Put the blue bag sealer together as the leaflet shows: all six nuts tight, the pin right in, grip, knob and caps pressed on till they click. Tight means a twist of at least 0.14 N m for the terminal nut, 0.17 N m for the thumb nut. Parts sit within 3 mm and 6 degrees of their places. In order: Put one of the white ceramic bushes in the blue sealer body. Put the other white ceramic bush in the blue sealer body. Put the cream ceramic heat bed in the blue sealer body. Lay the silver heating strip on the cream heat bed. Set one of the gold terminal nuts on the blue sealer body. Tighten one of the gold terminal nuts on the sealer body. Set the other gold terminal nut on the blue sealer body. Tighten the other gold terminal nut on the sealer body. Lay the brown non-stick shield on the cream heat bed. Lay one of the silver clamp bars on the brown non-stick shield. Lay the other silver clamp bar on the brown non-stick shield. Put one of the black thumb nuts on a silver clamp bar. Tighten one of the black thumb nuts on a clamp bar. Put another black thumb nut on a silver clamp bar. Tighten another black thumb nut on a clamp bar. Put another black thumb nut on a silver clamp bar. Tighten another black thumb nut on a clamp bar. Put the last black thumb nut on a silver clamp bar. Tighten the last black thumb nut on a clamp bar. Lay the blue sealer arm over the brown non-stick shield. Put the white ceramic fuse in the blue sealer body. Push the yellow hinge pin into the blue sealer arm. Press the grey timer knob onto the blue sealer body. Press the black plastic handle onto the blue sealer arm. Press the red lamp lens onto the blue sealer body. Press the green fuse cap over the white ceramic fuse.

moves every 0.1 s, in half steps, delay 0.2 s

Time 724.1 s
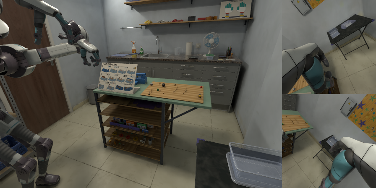C525 R411511410499600500600501499119t521486652i530630654m506630655e349529328 L420555479500600500404500528007t524462633i526422635m509446593e363533593

B501514500
B501516500
B502519500
B502521500
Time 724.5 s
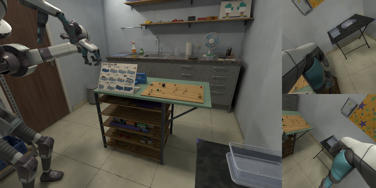C525 R411511415499600500600501499119t521486652i530630654m506630655e349529333 L421555484500600500404500528007t524462633i526422635m509446593e364533598

B502524500
B501526500
B502528499
B502530499
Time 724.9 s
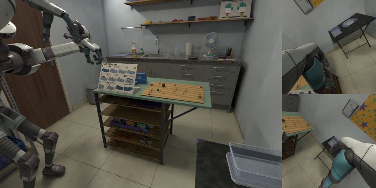C525 R412511424499600500600501499119t521486652i530630654m506630655e350529342 L422555493500600500404500528007t524462633i526422635m509446593e365533607

B502532500
B502534500
B503535500
B503536500
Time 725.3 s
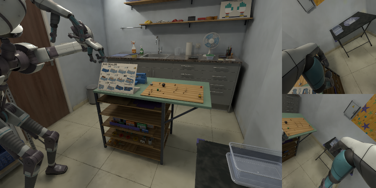C525 R413511436499600500600501499119t521486652i530630654m506630655e351529354 L422555505500600500404500528007t524462633i526422635m509446593e366533619

B503537500
B503539499
B503540499
B503540500
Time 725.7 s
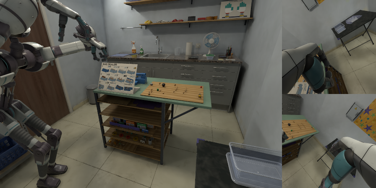C525 R415511452499600500600501499119t521486652i530630654m506630655e352529370 L424555521500600500404500528007t524462633i526422635m509446593e367533635

B503540500
B503540500
B503541500
B503541500
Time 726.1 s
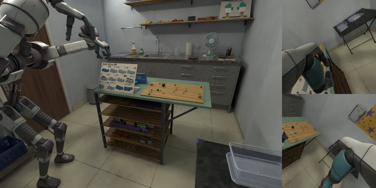C525 R416511469499600500600501498119t521486652i530630654m506630655e354529387 L426555538500600500404500528007t524462633i526422635m509446593e369533652

B503540499
B502539499
B502539500
B503538500
